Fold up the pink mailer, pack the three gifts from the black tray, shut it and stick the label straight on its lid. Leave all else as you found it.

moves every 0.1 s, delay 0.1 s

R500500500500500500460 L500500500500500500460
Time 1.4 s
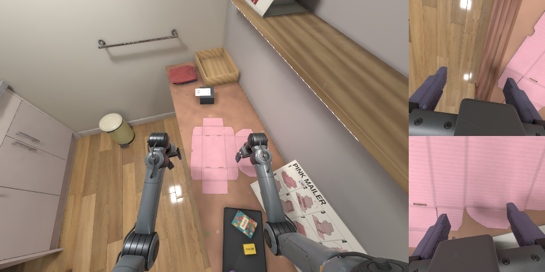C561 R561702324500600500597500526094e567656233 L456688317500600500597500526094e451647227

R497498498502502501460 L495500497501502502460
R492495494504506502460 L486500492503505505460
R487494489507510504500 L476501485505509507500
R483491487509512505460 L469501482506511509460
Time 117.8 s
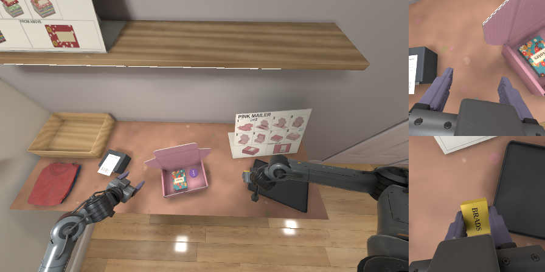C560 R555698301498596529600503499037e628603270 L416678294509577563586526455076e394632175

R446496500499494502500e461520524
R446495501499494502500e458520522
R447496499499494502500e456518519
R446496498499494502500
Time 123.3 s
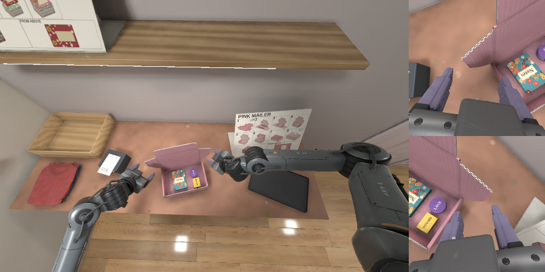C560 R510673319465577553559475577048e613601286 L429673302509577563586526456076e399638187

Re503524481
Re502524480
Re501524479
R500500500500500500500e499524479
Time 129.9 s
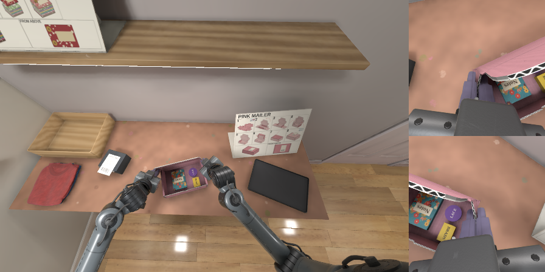C560 R498677315468576557572481566005e572653217 L440677302503576565594520473006e406642184

R497503496498516506500 L504503497501484494500
R497504495498516506500 L505503497501484494500
R497505494499517506500 L506504496501484494500
R498506493499517506500 L507506495501484494500
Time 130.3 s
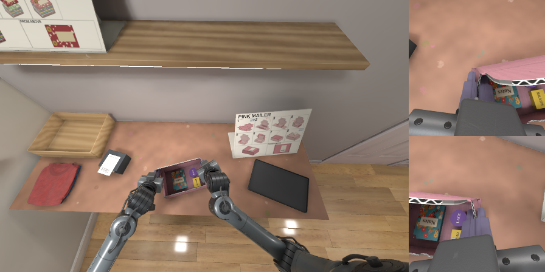C560 R497677313475575561587490548003e571653221 L442678301494574567599511497006e406642182

R499507492500516506500 L507507493502484494500
R499509491502515506500 L508509492504486494500
R500512490506512506500 L507512491507489496500
R501513489509508506500 L507514489510492499500e502501508
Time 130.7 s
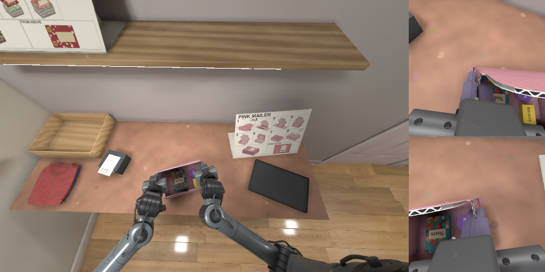C560 R496679310483570569597499525002e565653217 L444679299484570570598501521006e402640188

R502515489511504504500 L506516489512496501500e504503499
R503516489512501503500 L505517489513500503500
R503516490513500502500 L503518490513502505500
R502515491513499501500 L503518491513502505500
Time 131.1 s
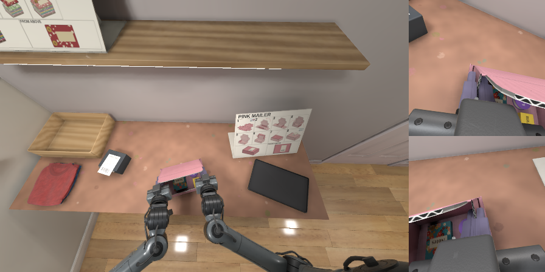C560 R497683306482552583598504519002e574652210 L446683295478553582596497528006e404641188

R501513493510499501500 L502516493511502504500
R501511495507499500500 L502514495507502503500
R500506497502500500500 L501510497503501501500
hold
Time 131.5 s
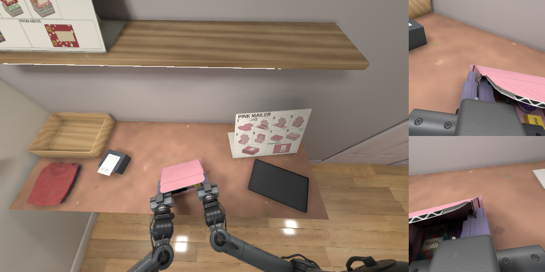C560 R498688303479533592598503521002e579651208 L446687292477533591597498525006e407643184

R499501500497501499500 L501506499
hold
R499501500497500499512
hold
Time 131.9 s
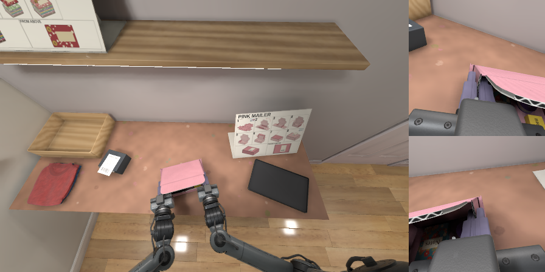C560 R498689303479532592598503521002e579651208 L446688291477532592597498525006e407643184

hold
hold
hold
R499500500498501499500
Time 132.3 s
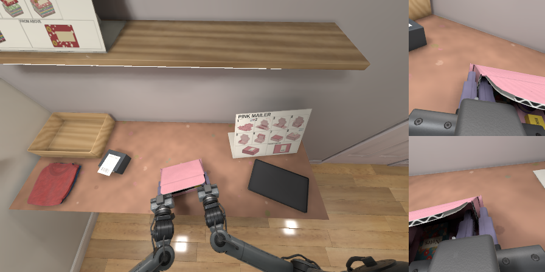C560 R498689303479533592598503521014e579651208 L446688291477532592597498525006e408643184

R501500498
R502497491
R504494482
R506492475
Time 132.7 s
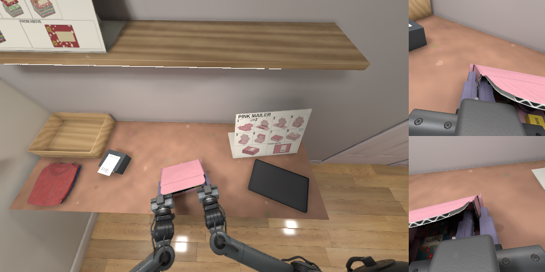C560 R498688300480534592598503520014e578651207 L446688291477532592597498525006e408643184

R508490475499499499500e514495488
R515490488494496497500
R522490503489493494500
R525491511486491492500
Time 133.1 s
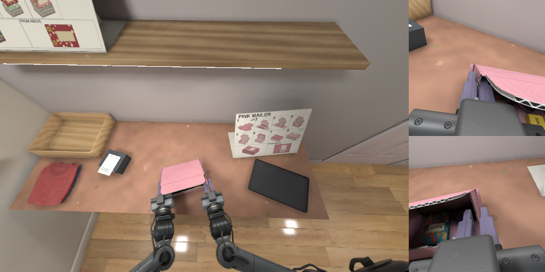C560 R503684293477541588597501524014e586649203 L446688291477531592597498525006e408643184

R521492512486489492500
R514494515488488491500
R507497519490487491500
R498500523491486491500
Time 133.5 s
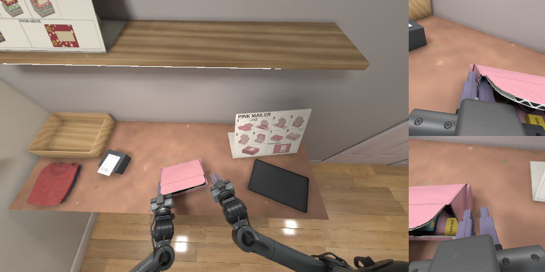C560 R511680299470560574591495541014e599646211 L446688291477532592597498525006e408643184

R493502525492486491500
R489504526493486491500
R489505527494485491500e482507516
R488505527494485492500e460515504
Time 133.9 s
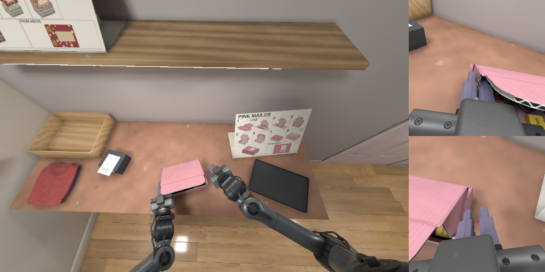C560 R508681310465572560579488560014e603645226 L446688291477532592597498525006e408643184

R487506526493485492500e446518505
R487506526493484491500e440514516
R487505525493483491500e440508526
R484506522494483492500e446501531
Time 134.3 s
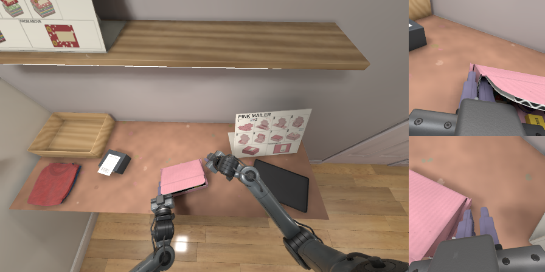C560 R503684323464582544561485578014e582651230 L446688291477532592597498525006e408643184

R481506519495483492500
R477507514497482492500
R474508510498482493500
R471509505499482494500
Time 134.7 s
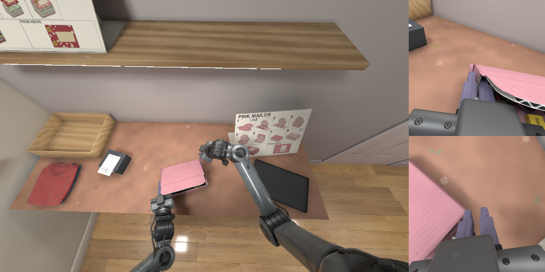C560 R494687331464589529537485592014e563650245 L446688291477532592597498525006e408643184

R468509501500482495500
R467511499501482495500
R466511498501482496500
R465511497501482496500
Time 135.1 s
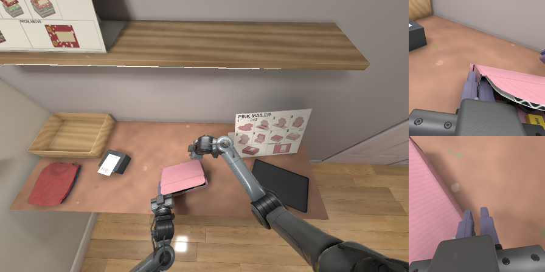C560 R480691332465591520509483598014e556645257 L446688291477532592597498525006e408643184

R465512496501482496500
R468517494501484497500
R473524492500486498500
R481529491500491499500
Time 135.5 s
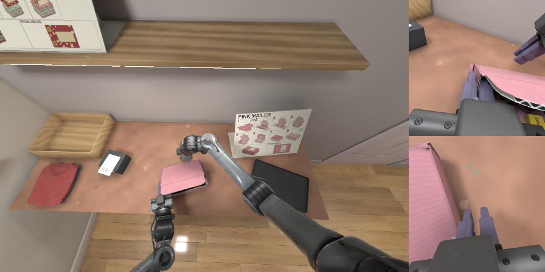C560 R465698330466593511483482597014e548638267 L446688291477532592597498525006e408643184

R489529492500495499500
R496521491
R499510491500499500500
R501504493
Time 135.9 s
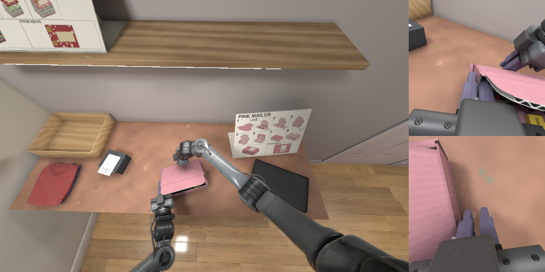C560 R460708326466594509475482595014e544635270 L446688291477532592597498525006e408643184

hold
R501502498499500500500
hold
hold
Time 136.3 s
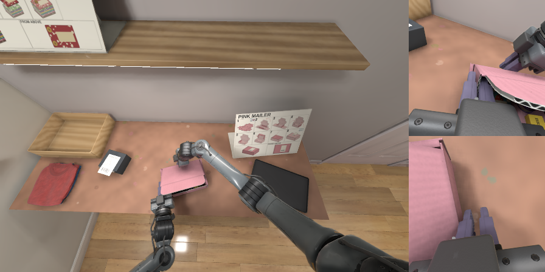C560 R460708326466594508475483595014e544636269 L446688291477532592597498525006e408643184

L500500499500500500500
hold
hold
R500500499
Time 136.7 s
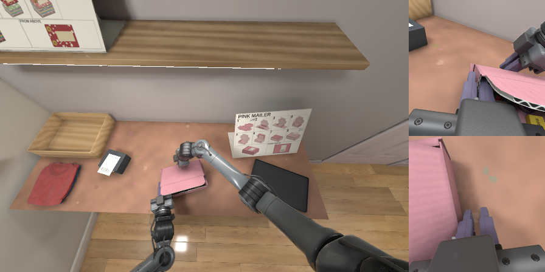C560 R460709325466594508475483595014e544636269 L446688291476532592597498525006e408643183

L500500500
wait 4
L500500500500500500508
hold
R500500500
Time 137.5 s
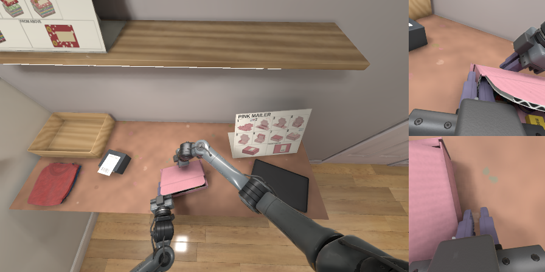C560 R460709325466594508475483595014e544636269 L446688290477532592597498525006e407643183

hold
L502500496499500500500
L504499489498500499500
L506496481
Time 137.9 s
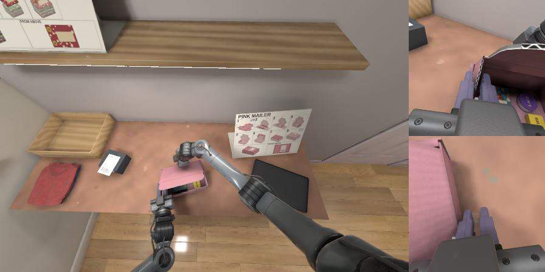C560 R460709325466594508475483595014e544636269 L447688289477533591597498525014e408643183

L507492475
L512491469497502500500
L520491465492504499500
L526487470488505499500e504498479
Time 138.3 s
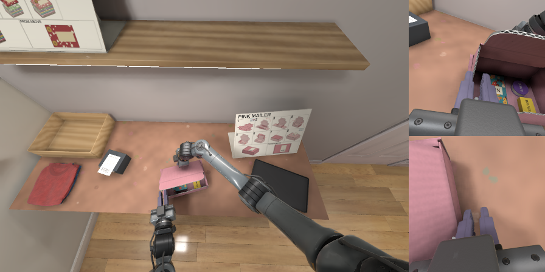C560 R460709325466594508475483595014e544636269 L451685277479537590597499523014e407641176

L530481483486506499500e512503486
L533475497486507499500e524510492
L534472508487506499500e540518496
L533471512488506498500e560521497
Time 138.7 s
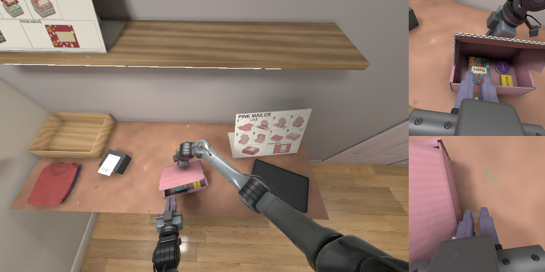C560 R460709325466594508475483595014e544636269 L464675272488555582599501514014e412643170

L531472512488506499500e578520497
L526475512489505500500e585515506
L520478514492504500500e578507514
L512482515495503500500e566500515
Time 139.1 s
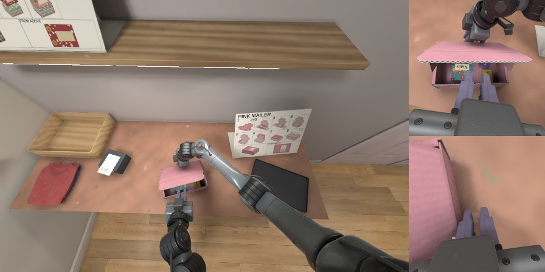C560 R460708325466594508475483595014e544636269 L477663277495569572600501506014e443651170

L504487515497502500500e551496512
L500491512498501500500e535495508
L499496506e517496504
hold
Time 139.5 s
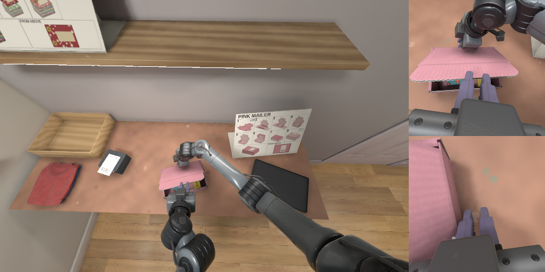C560 R460709325466594508475483595014e544636269 L479658283497572569600500503014e466650175

hold
hold
L499502502e499500498
L497505504e500499495
L497506504e501499494
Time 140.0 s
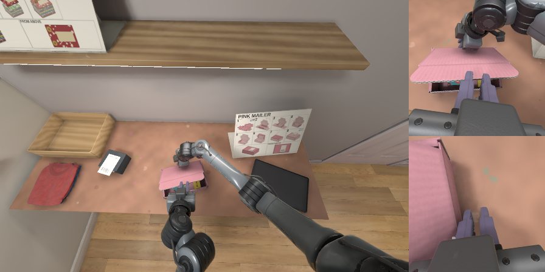C560 R460709325466594508475483595014e544636269 L478659283497572569600501503014e468650175

L498505503e502499495
L500506500e499500494
L500508498501500500500e490501490
L501513494504500501500
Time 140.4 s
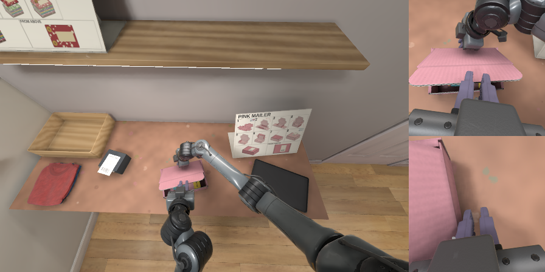C560 R460709325466594508475483595014e544636269 L478661284497572569600501504014e468649173

L503519489508500501500
L503526486510500500500
L503530487511501500500
L502530491511501500500
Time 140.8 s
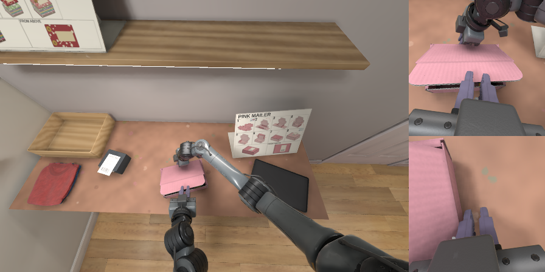C560 R460708326466594508475483595013e544636269 L479668279496565576600501504014e454648161

L501530495511501500500
L499528501511500500500
L498525506511500500500
L497521509
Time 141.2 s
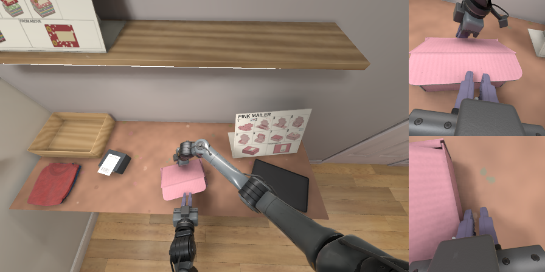C560 R460708326466594508476483595012e544636269 L480679275497552585600501504014e440645154

L497517508503500500500
L497509506
L498503503
hold
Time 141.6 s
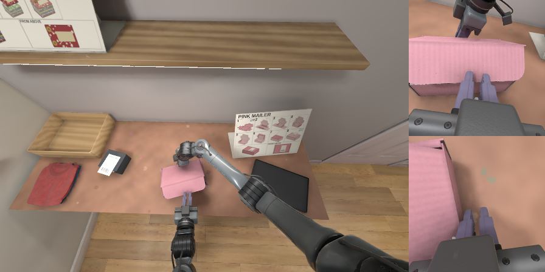C560 R460708326466594508475483595013e544636269 L479686278497547588600501504014e438645156

hold
R501502498502499500500 L500502502499501500500
R500501499504500501500 L500504503498501500500
R501501500506500502500 L499507506498500500500
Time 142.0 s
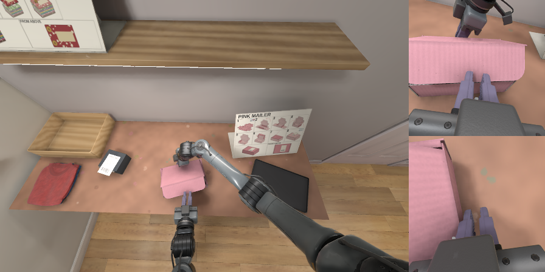C560 R460708326466593509475482595013e545636269 L479687278497547588600501503014e438646156

R500500500508499502500 L498510509497500500500
R500500500509500502500 L497508512495500500500
R500499500509500502500 L497504513492500500500
R500500499507499502500 L497502512488500500500
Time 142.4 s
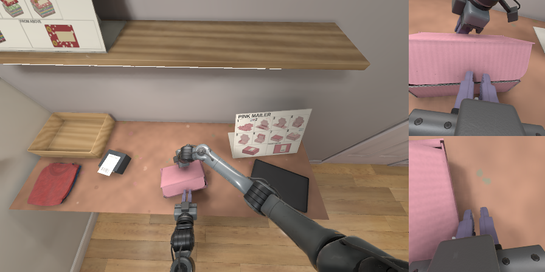C560 R460707327463591519476471593013e550639267 L479690281497552585600501503014e439647159

R500500498506499501500 L497502510486500499500
R501501498505500501500 L497504507485500499500
R501501498505500502500 L498507505484500500500
R501501500507500502500 L499508503484500500500
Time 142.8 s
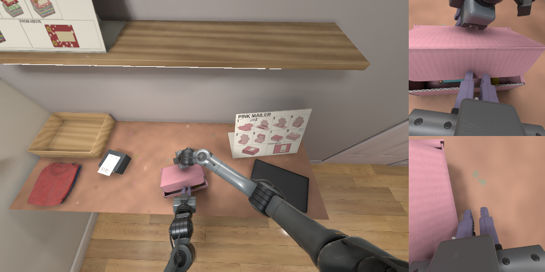C560 R460706327461588527476462589014e554640266 L478692285498568573600500503014e443650165

R500500500509500503500 L499509502484500499500e508506525
R500500500511500504500 L500510499485500499500e506505525
R501500500512500504500 L500511497486500500500e505504523
R501500499512501504500 L501512495488500500500
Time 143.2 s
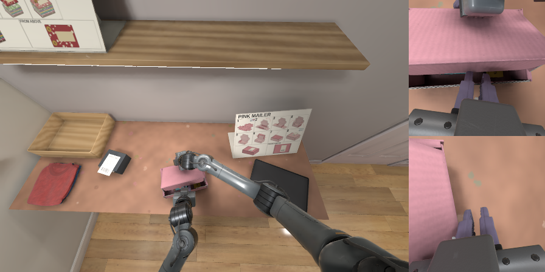C560 R459705328459583537477452584014e559641266 L477696285498584555600501503014e447652175

R501500499511501504500 L501511495490500500500
R501501498508500503500 L502506493
R501502498505500502500 L503500491
R501502499505500502500 L504497487
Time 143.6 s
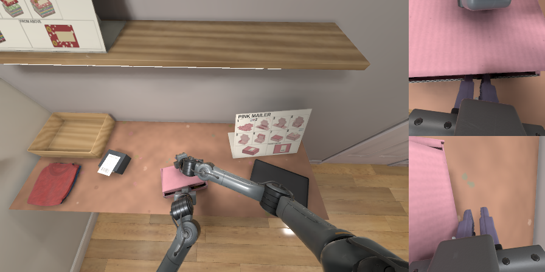C560 R459704328456576548479440577014e564642266 L478700283498590543600501503014e448653180

R500502500506500502500 L505495484500500500500
R499504501507500503500 L505494481
R499505502507501503500 L504492482
R499505502505501503500 L502495489
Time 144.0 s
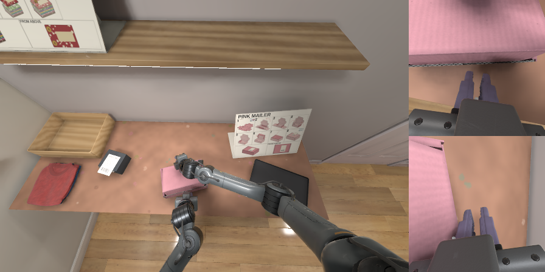C560 R459703328455572553480434573014e565641266 L480698276498590543600501503014e444652179

R499504501503500502500
hold
hold
hold
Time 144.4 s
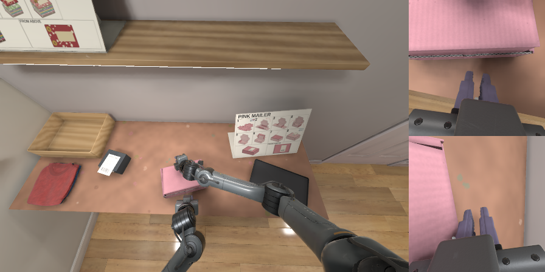C560 R459704329454570555481432570014e565641266 L480697273498590543600501503014e443652179

Re497506488
R499503500e494512477
Re492513473
Re490512472
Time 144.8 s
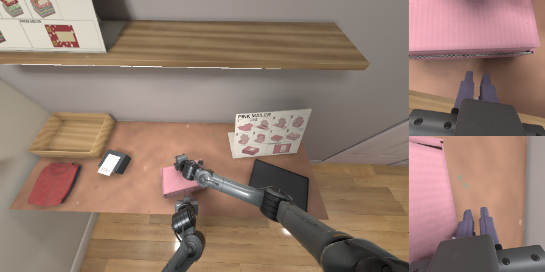C560 R459704329454570555480432570014e564644261 L481697273498590543600501503014e443652179

Re488511471
Re486510471
R501501498e489508474 L497498497501501501517
R504497494e499505482 L490493491502504503500
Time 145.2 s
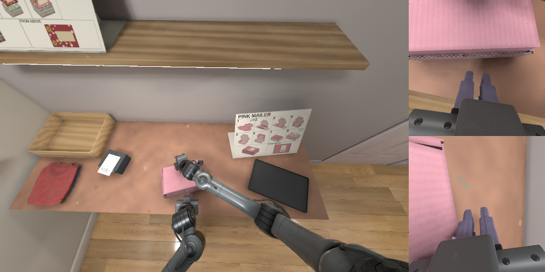C560 R459704329454570555480431570014e559648250 L480696273498590543600501502014e443652179

R508491489499501501500 L482489485504507506500
R512483486494501499500 L475486483506509509500
R513479483488501497500 L468487487507511511500
R513477481485500497500 L462490496508512511500
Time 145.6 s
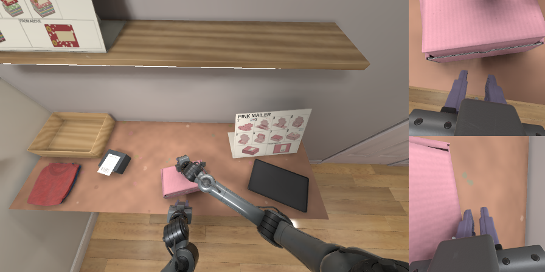C560 R463698324455574551480436575014e561650244 L471691267494587550599512492031e433650175

R512480475484500496500 L459494502508512511500
R508487463485500496500 L458495506508512511500
R504494459488500497500 L457496508508512510500
R503502469493500498500 L457496508508512510500e449466493
